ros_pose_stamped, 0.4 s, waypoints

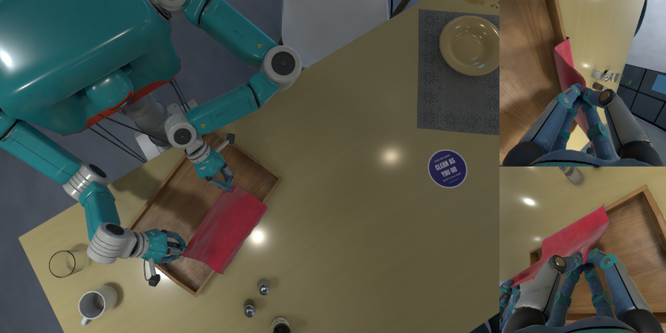R 569 -55 198, 40 44 -80, -64 -49 -59, 0, tips 0 -6 124, 9 0 124, 0 6 127, -4 0 123. L 490 139 196, 73 13 -67, 33 79 51, 0, tips 0 4 123, 8 0 128, 0 -10 126, -5 0 127. Camera 603 154 1106, -14 7 -99, 52 85 -1
right_pose: {position: {x: 0.5685, y: -0.0547, z: 0.1982}, orientation: {x: -0.858, y: 0.408, z: -0.093, w: 0.299}}
right_gripper: {position: 0.0000}
right_thumb: {thumb_x: 0.0000, thumb_y: -0.0060, thumb_z: 0.1239}
right_index: {index_x: 0.0092, index_y: 0.0000, index_z: 0.1243}
right_middle: {middle_x: 0.0000, middle_y: 0.0061, middle_z: 0.1267}
right_ring: {ring_x: -0.0040, ring_y: 0.0000, ring_z: 0.1226}
left_pose: {position: {x: 0.4896, y: 0.1385, z: 0.1958}, orientation: {x: 0.265, y: 0.876, z: 0.183, w: 0.360}}
left_gripper: {position: 0.0002}
left_thumb: {thumb_x: 0.0000, thumb_y: 0.0040, thumb_z: 0.1228}
left_index: {index_x: 0.0078, index_y: 0.0000, index_z: 0.1277}
left_middle: {middle_x: 0.0000, middle_y: -0.0097, middle_z: 0.1255}
left_ring: {ring_x: -0.0051, ring_y: 0.0000, ring_z: 0.1274}

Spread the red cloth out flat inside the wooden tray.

right_pose: {position: {x: 0.5274, y: -0.0731, z: 0.1591}, orientation: {x: -0.860, y: 0.406, z: -0.093, w: 0.296}}
right_thumb: {thumb_x: 0.0000, thumb_y: 0.0232, thumb_z: 0.0996}
right_index: {index_x: -0.0303, index_y: 0.0000, index_z: 0.0881}
right_middle: {middle_x: 0.0000, middle_y: -0.0371, middle_z: 0.0830}
right_ring: {ring_x: 0.0327, ring_y: 0.0000, ring_z: 0.0869}
left_pose: {position: {x: 0.4477, y: 0.1218, z: 0.1564}, orientation: {x: 0.245, y: 0.906, z: 0.163, w: 0.304}}
left_gripper: {position: 0.0000}
left_thumb: {thumb_x: 0.0000, thumb_y: -0.0237, thumb_z: 0.0997}
left_index: {index_x: -0.0390, index_y: 0.0000, index_z: 0.0851}
left_middle: {middle_x: 0.0000, middle_y: 0.0310, middle_z: 0.0858}
left_ring: {ring_x: 0.0428, ring_y: 0.0000, ring_z: 0.0828}
